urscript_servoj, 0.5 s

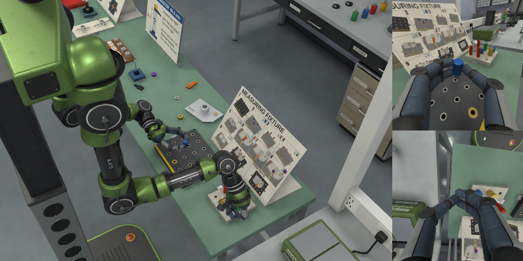R joints 12 -7 106 -36 -82 -114, 424 -362 152, 0 0 -100, -20 98 0, 0, tips 0 -5 145, 12 4 146, -12 4 146. L joints 8 -9 75 74 -91 -27, 440 48 130, 64 -75 -17, -77 -62 -17, 13, tips 0 15 146, 12 -15 146, -12 -14 146. Torso joints 792. Base. Camera -75 -942 1367, 35 60 -72, 86 -50 0
servoj([0.2165, -0.1223, 1.8579, -0.6318, -1.4359, -1.9975]) # right
rq_move(255) # right
set_thumb([0.000, -0.005, 0.145]) # right
set_index([0.012, 0.004, 0.146]) # right
set_middle([-0.012, 0.004, 0.146]) # right
servoj([0.1421, -0.1614, 1.3007, 1.2907, -1.5951, -0.4772]) # left
rq_move(228) # left
set_thumb([0.000, 0.015, 0.146]) # left
set_index([0.012, -0.015, 0.146]) # left
set_middle([-0.012, -0.014, 0.146]) # left
set_torso([0.792])
set_base([0.000, 0.000, 0.0000])

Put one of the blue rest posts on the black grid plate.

set_thumb([0.000, -0.003, 0.145]) # right
set_index([0.012, 0.002, 0.146]) # right
set_middle([-0.012, 0.002, 0.146]) # right
servoj([0.1935, -0.1814, 1.2859, 1.3979, -1.6108, -0.3704]) # left
rq_move(255) # left
set_thumb([0.000, -0.001, 0.139]) # left
set_index([0.012, -0.002, 0.140]) # left
set_middle([-0.012, -0.002, 0.140]) # left
set_base([0.000, 0.000, 0.0001])
